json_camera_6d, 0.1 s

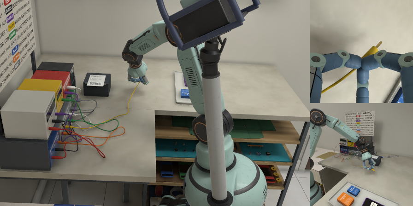R -72 -112 1724, 11 47 88, 97 -25 1, 2, tips 0 -7 132, 7 4 129, -8 7 132. Base. Camera 1683, 6 -86 -51
{"arm": {"position": [-0.072, -0.112, 1.724], "rotation": [-0.229, -0.847, 0.480, 0.967, -0.255, 0.012], "gripper": 0.002, "thumb": [0.000, -0.007, 0.132], "index": [0.007, 0.004, 0.129], "middle": [-0.008, 0.007, 0.132]}, "base": [0.000, 0.000, 0.000]}

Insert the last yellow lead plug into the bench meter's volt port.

{"arm": {"position": [-0.072, -0.128, 1.701], "rotation": [-0.267, -0.833, 0.485, 0.960, -0.276, 0.054], "gripper": 0.000, "thumb": [0.000, -0.001, 0.128], "index": [0.003, 0.001, 0.127], "middle": [-0.001, 0.001, 0.126]}, "base": [0.000, 0.000, 0.000]}
